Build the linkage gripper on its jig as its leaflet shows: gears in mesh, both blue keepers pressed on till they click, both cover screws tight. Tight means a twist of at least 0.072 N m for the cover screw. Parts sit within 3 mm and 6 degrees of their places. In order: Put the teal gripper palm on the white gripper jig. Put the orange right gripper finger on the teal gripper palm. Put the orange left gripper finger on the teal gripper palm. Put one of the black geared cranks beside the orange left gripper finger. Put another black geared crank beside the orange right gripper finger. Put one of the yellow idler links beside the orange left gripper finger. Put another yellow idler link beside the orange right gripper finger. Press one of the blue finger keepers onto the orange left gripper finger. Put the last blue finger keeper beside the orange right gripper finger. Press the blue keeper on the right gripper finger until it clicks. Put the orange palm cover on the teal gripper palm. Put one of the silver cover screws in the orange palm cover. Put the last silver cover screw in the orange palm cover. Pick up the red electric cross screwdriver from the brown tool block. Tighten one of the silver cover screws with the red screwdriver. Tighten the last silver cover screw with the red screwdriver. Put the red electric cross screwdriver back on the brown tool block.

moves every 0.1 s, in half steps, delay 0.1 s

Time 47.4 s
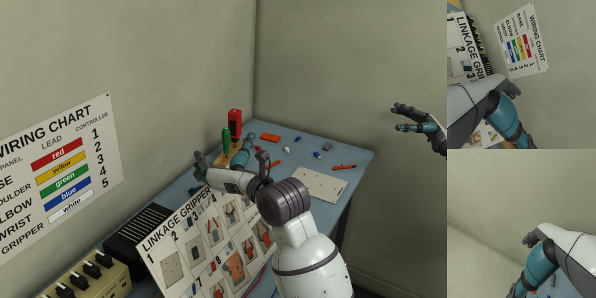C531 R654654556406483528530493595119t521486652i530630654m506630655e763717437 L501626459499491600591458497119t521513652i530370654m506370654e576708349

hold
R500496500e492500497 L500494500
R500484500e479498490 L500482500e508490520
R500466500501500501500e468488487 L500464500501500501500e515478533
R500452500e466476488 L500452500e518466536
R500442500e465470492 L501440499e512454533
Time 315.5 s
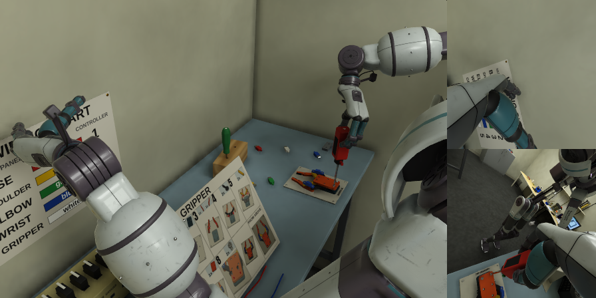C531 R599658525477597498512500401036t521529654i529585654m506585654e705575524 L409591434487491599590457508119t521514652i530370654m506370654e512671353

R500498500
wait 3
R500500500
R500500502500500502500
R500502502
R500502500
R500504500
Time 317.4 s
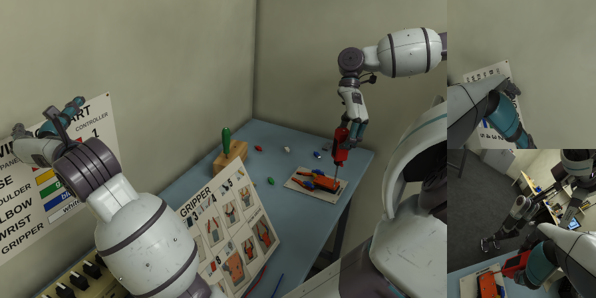C531 R599660525477597497512500401036t519528653i530584654m505585654e705575524 L409591434487491599590457508119t521514652i530370654m506370654e512671353

hold
R500510502
Rt505536489i499481494
hold
hold
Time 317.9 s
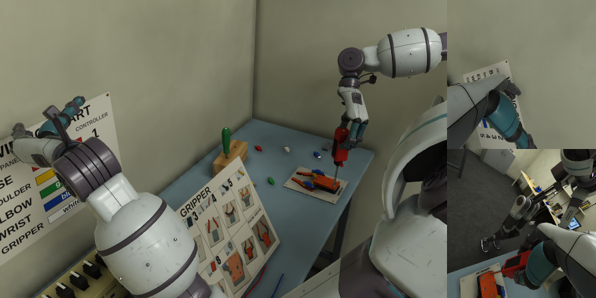C531 R599660525477597497512500401036t519528653i530584654m505585654e705575524 L409591434487491599590457508119t521514652i530370654m506370654e512671353

hold
hold
hold
hold
hold
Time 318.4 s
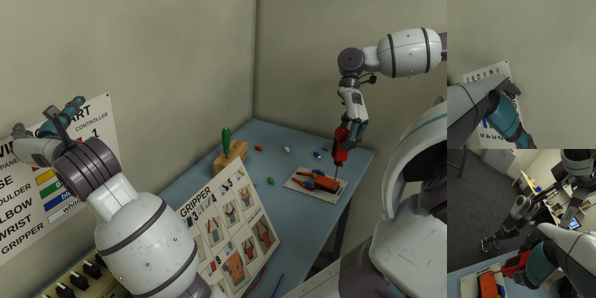C531 R599660525477597498512501401036t520528653i530584654m505585653e705575524 L409591434487491599590457508119t521514652i530370654m506370654e512671353

hold
Rt506536489m501485495
hold
hold
hold
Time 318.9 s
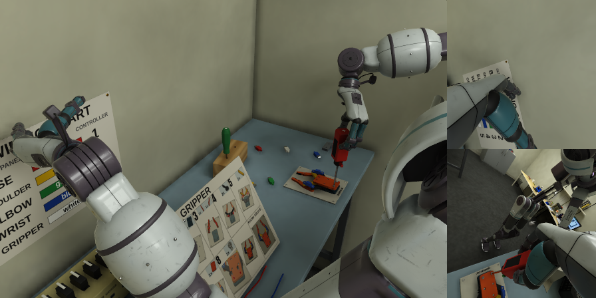C531 R599660525477597498512501401036t521528653i530584654m505585653e705575524 L409591434487491599590457508119t521514652i530370654m506370654e512671353

hold
hold
hold
hold
hold
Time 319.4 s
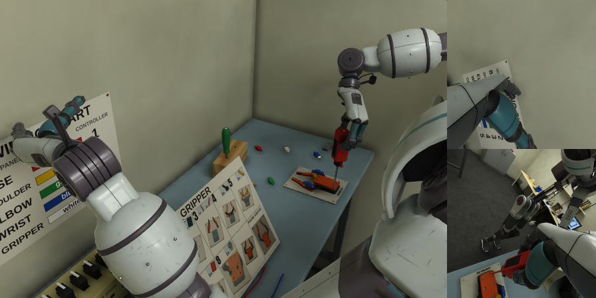C531 R599660525477597498512501401036t522528654i530584654m506585653e705575524 L409591434487491599590457508119t521514652i530370654m506370654e512671353

hold
R500506500
hold
hold
hold
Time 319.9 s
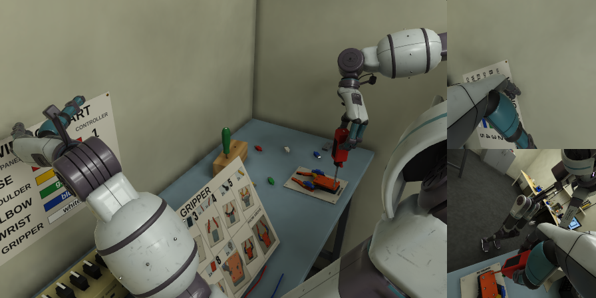C531 R599660525477597498512501401036t522528654i530584654m506585653e705575524 L409591434487491599590458508119t521514652i530370654m506370654e512671353

hold
hold
R500506500
hold
hold
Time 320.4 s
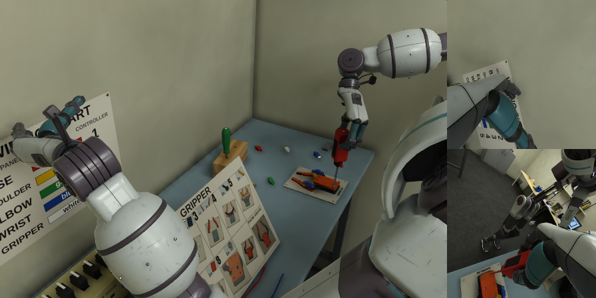C531 R599660525477597498512501401036t522528654i530584654m506585653e705575524 L409591434487491599590457508119t521514652i530370654m506370654e512671353

hold
hold
hold
hold
hold
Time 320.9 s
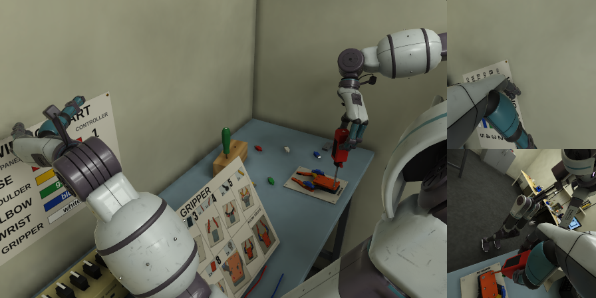C531 R599661525477597498512501401036t522528654i530584654m506585653e705575524 L409591434487491599590457508119t521514652i530370654m506370654e512671353

hold
hold
R500506500
hold
hold
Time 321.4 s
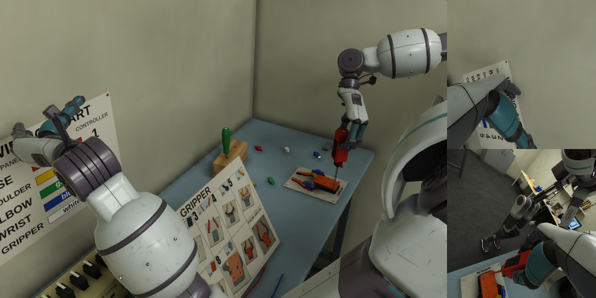C531 R599661525477597498512501401036t521528654i530584654m506585654e705575524 L409591434487491599590458508119t521514652i530370654m506370654e512671353

hold
hold
hold
hold
R498506502t509536489i499482495
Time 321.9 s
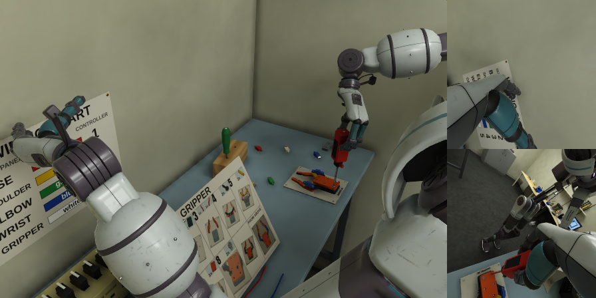C531 R600661525477597497513500401036t518528653i530583654m506586654e705575524 L409591434487491599590457508119t521514652i530370654m506370654e512671353

hold
Rt513537489
hold
hold
hold
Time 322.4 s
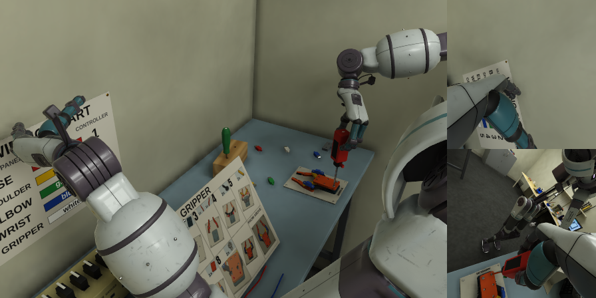C531 R599661525477597497514500401036t516528653i530582654m506586654e704575524 L409591434487491599590458508119t521514652i530370654m506370654e512671353

Rt515537488
R500506502500506500500
hold
Rt516538488
hold
hold
Rt517538488i499484495
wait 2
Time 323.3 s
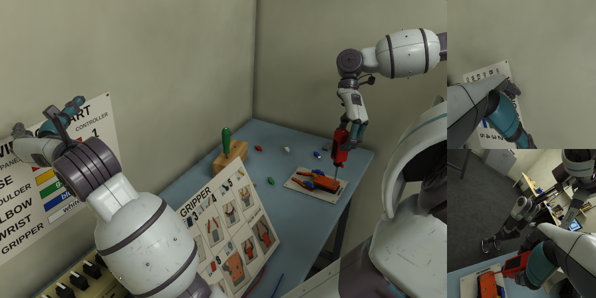C531 R599661525477597497514500401036t517528653i530582654m506586654e704575524 L409591434487491599590457508119t521514652i530370654m506370654e512671353

Rt518538488
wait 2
R500502502
R500500502t519538488
R500500502500500500500
R500500502500494500500
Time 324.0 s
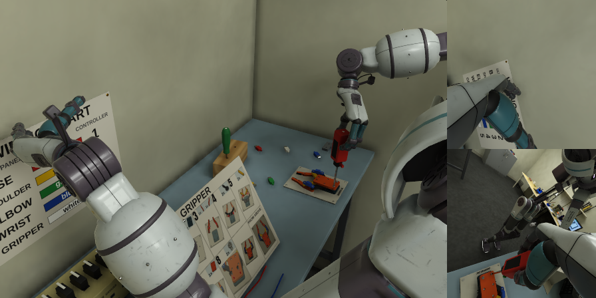C531 R599661525477597497515500401036t518527653i530582654m506586654e704575525 L409591434487491599590457508119t521514652i530370654m506370654e512671353

R500500502500490500500
R500500502500486500500
R502500502498486500500
R502500502498486500500
hold
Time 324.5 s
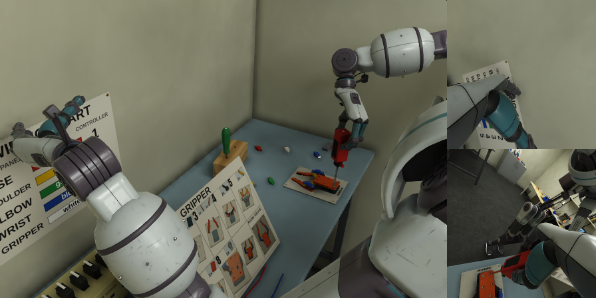C531 R599660526477597494529500404036t524528654i530584654m506584654e701575527 L409591434487491599590458508119t521514652i530370654m506370654e512671353

Rt511538487i500481494m500487495
R500502500498502498500
Rt509537488
hold
hold
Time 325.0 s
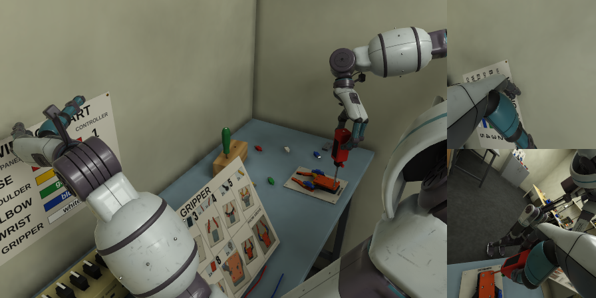C531 R599660526478597493532501405036t526528654i530584654m506584654e699575528 L409591434487491599590458508119t521514652i530370654m506370654e512671353

R502502500498498500500
R502502500498494500500
R500502500498492500500t507536488i499480494
R500502500498494500500
hold
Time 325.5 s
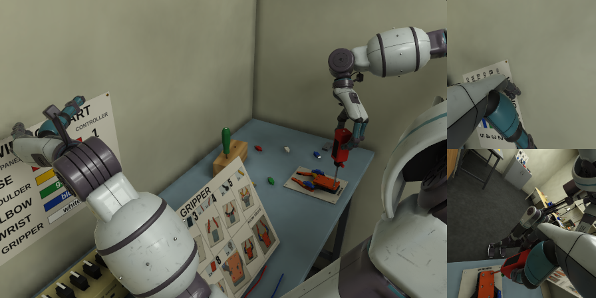C531 R599660526478597492537501407035t527529653i530585654m505583654e698575529 L409591434487491599590457508119t521514652i530370654m506370654e512671353

Rt504536489i500479494
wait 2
R500502500500494500500
R500500500500490500500t503535489
R498500500498490500500
R498498500498492498500t501535489i500478493
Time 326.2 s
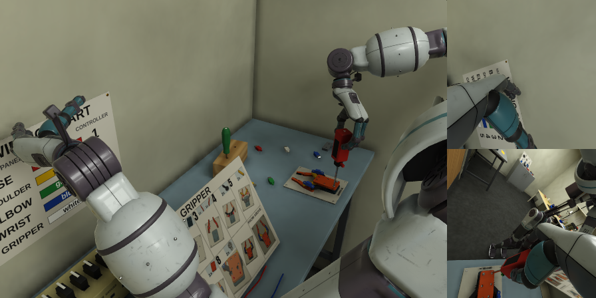C531 R599660526478597491541501409035t528529653i529585654m505583653e697575529 L409591434487491599590458508119t521514652i530370654m506370654e512671353

R500494500498494498500
R500492500498496500500t500535489
R500492500498496500500
R500494500500496500500
R498496500500496500500t499535489
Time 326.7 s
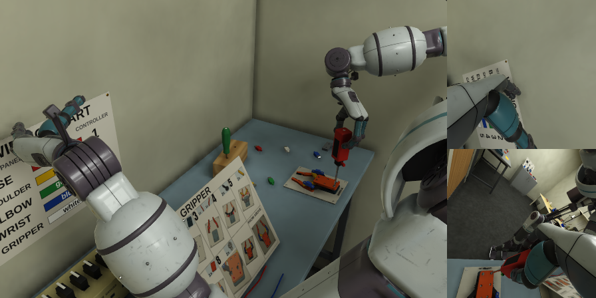C531 R599660526479597489546500411035t528529653i530585654m505583653e696574530 L409591434487491599590458508119t521514652i530370654m506370654e512671353

hold
hold
Rt498535489
hold
hold
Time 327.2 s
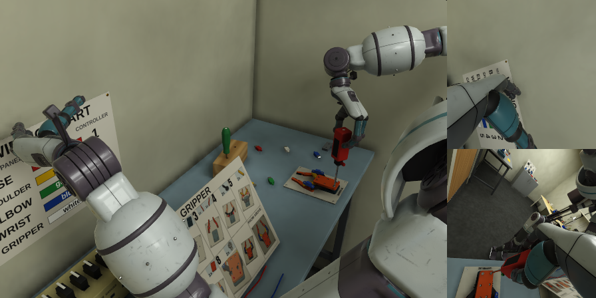C531 R599659526479597489547500412035t526529653i530585654m505583654e695574530 L409591434487491599590458508119t521514652i530370654m506370654e512671353

R500484500
R498468502500504500500
R486454507500510500500
R475452511500518500500
R463456519500528500500t498535489
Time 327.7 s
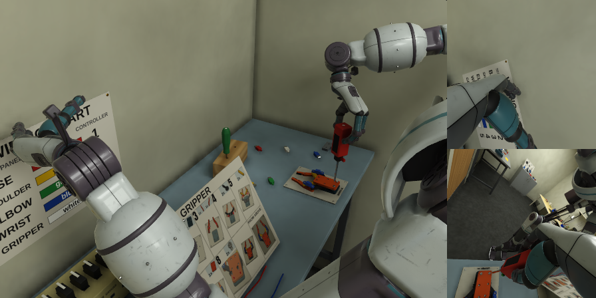C531 R598654527479597490544500410035t525529653i530585654m505584654e696574530 L409591434487491599590458508119t521514652i530370654m506370654e512671353

R454464525500536500500
R449472528500538500500
R449478528500538500500
R449482528500540502500
R447484528502540502500
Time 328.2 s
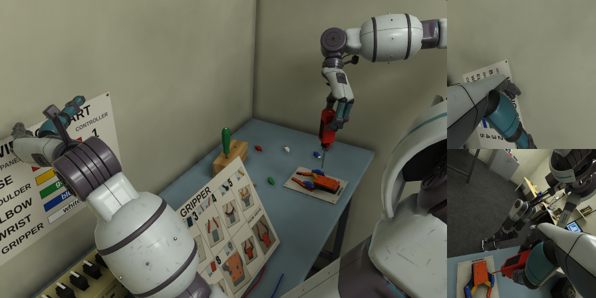C531 R587646533478597496517500401036t523529653i530585654m505585654e693573532 L409591434487491599590457508119t521514652i530370654m506370654e512671353

R450486526502540500500
R450488526502540500500
R447490528502540502500
R447490528502540502500
R447492528502540502500
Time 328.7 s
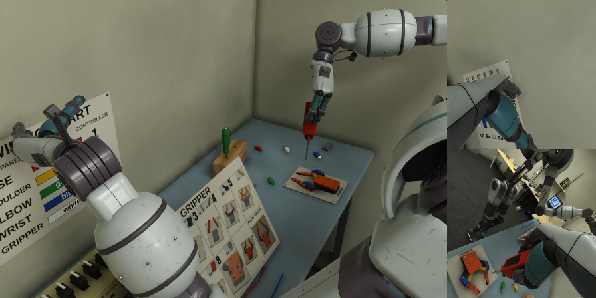C531 R573643540479598505482501402036t523529653i530585654m505585654e689573534 L409591434487491599590457508119t521514652i530370654m506370654e512671353

R449492528502540502500
R449494528502540502500
R447494528502540502500
R447496528502540500500e479490512
R447496528502540500500
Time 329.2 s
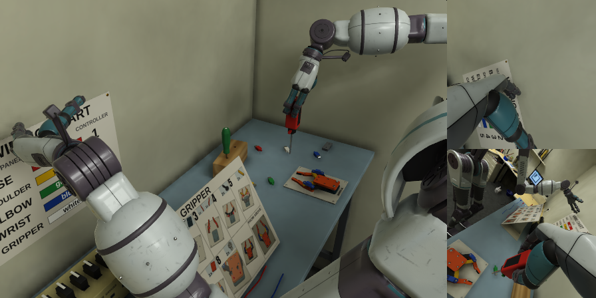C531 R560641548482597513449502414036t523529653i530585654m505585654e685572536 L409591434487491599590458508119t521514652i530370654m506370654e512671353

R445494531502542502500
R445498530502542502500t499535489i500479494m501486495
R447500528502540500500
R447498528502540500500
R447498528502540502500
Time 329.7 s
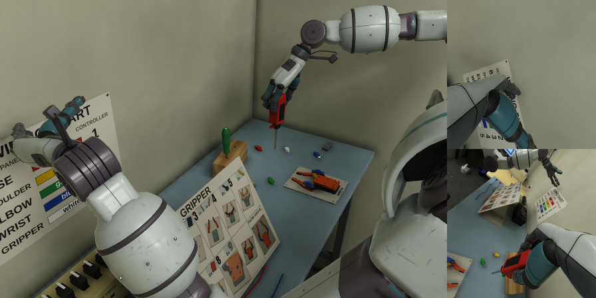C531 R547641556488598518422502437036t522529653i530585654m506585654e678570539 L409591434487491599590457508119t521514652i530370654m506370654e512671353

R447498528502540502500
R445500528504538501500
R445500528504538501500e456486514
R445502528502540500500e454484513
R447502528502540500500e452486513
